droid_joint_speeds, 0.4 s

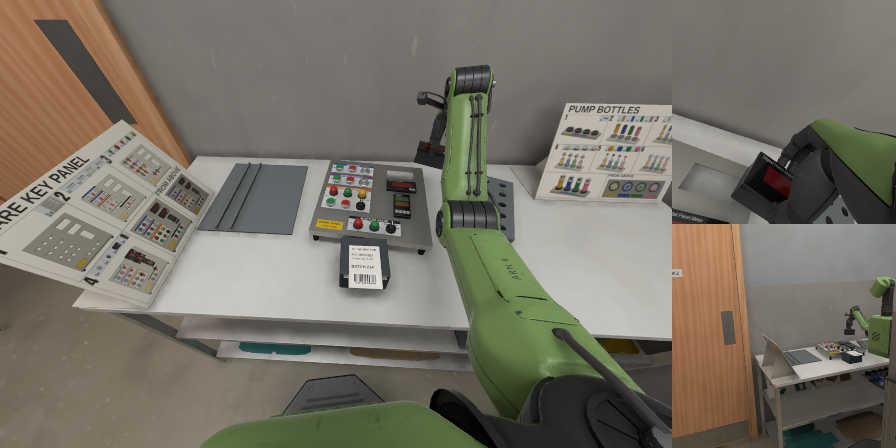R joints 64 19 65 -94 14, 704 -362 189, 1 1 -100, 88 -48 0, 43, tips 14 18 124, 23 75 125, 6 76 125, -10 43 56. Torso joints 658. Base. Camera 127 -9 549, 64 -7 -76, -10 -99 0

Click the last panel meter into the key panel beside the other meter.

[-0.01, -0.25, -0.35, 0.39, -0.29, 0.71, 0.000, 0.000, 0.000, 0.000, 0.000, 0.000, 0.000, 0.000, 0.000, 0.000, 0.000, 0.000, 0.000, 0.000, 0.000, 0.002]
